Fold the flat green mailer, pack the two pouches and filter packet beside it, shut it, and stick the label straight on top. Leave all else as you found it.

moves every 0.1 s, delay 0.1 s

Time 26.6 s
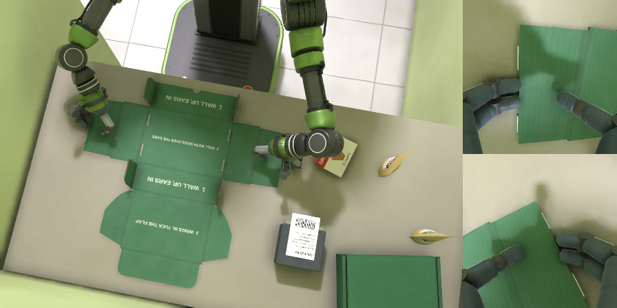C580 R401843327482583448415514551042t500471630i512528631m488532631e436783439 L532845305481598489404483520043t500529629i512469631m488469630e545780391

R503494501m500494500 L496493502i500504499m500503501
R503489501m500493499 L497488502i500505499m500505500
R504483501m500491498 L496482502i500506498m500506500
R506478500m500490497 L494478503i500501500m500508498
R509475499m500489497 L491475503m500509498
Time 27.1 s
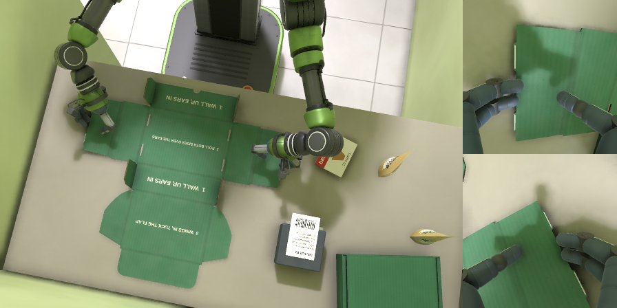C580 R402839327483583448415514551043t500471630i512528631m488534633e436783440 L531840305481598489404483520043t500529629i512473630m488466633e545780392

R513474498m500487496 L487475504m500511496
R512477499m500486495 L489478504m500513496
R506483500m500485495 L495483503m500515495
R494493503m500485494 L506493500501500502500m500516495
R480506506498499497500m500486495 L520506497501501503500m500515496
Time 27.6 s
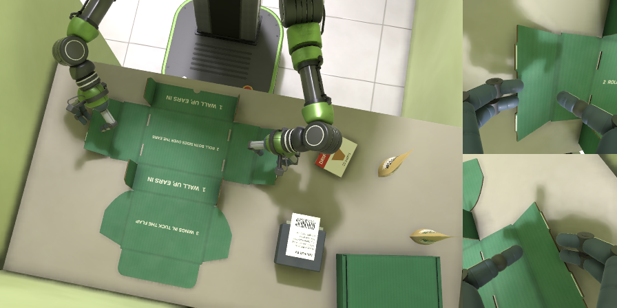C580 R404831326482583448415514551041t500471630i512528631m488530631e437782442 L528832305481598489404483521042t500529629i512473631m488469631e544780393

R476522507497498496500 L523522496501501505500
R483537505497498496500m500493498 L517536498501501506500m500506498
R492537503497498497500m500505502 L509537499501500505500m500495502
R498526502498499498500m500509503 L503525501m500492503
Rm500509503 Lm500492503
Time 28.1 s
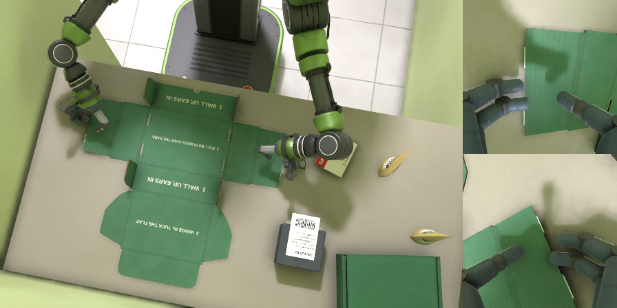C580 R398842327488582445415520548037t500471630i512528631m488522629e435783438 L535844304474596492405476521038t500529629i512473631m488477629e547779388

L500503501
hold
Lm500499500
R499498501m500502501 L500499501
R498489500502502502500 L500492500499500496500m500499500
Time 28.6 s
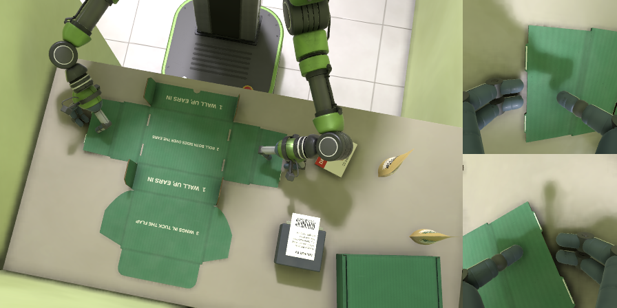C580 R398843328488582444415520548039t500471630i512528631m488527630e435783438 L535844304474596491405476521039t500529629i512473631m488473631e547779388

R497480500504504505500 L501486500498499493500
R498480500 L501486500
L501491501
hold
hold
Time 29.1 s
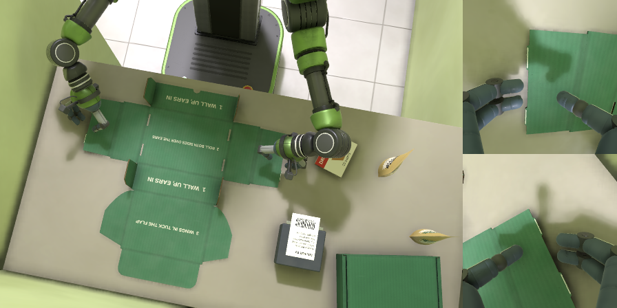C580 R397838328483584448416515552040t500471630i512528631m488528631e436783439 L535841304480597490404482521040t500529629i512473631m488472631e546780390

hold
R501504500 L499504501
R501508501 L499509501
R501512501 L498512502
R501513500 L498513501
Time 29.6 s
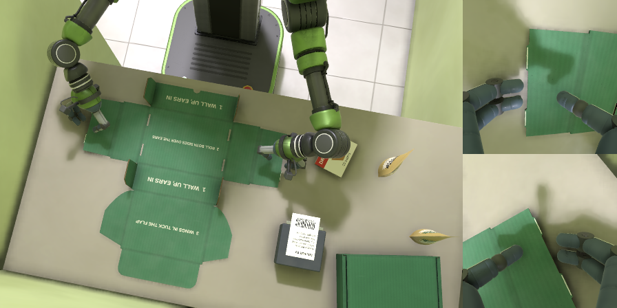C580 R397840327483583448416515552040t500471630i512528631m488528631e436783439 L535843304480597490404482521040t500529629i512473631m488472631e546780390

L499509501
R502505500 L498505501
R508502499 L492501503
R515501498 L485501505
R515501498 L486501504500500500500
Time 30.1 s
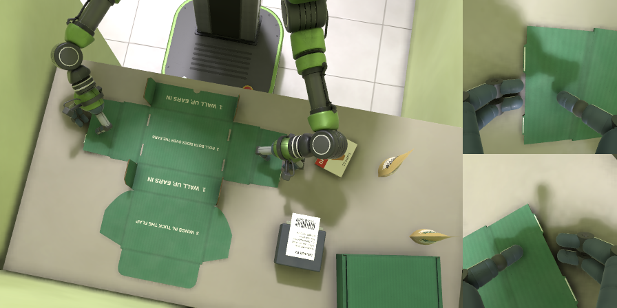C580 R399842327483584448416515552040t500471630i512528631m488529631e436783439 L533845304480597490404483521040t500529629i512472631m488472630e546780390

Rm500499500 L491501503
Lm500502501
Rm500491498 L496501502
Rm500489497 L496500502i500504499m500504501
Rm500488496 L496499502i500505499m500505501
Rm500487495 L497498502i500506498m500506501
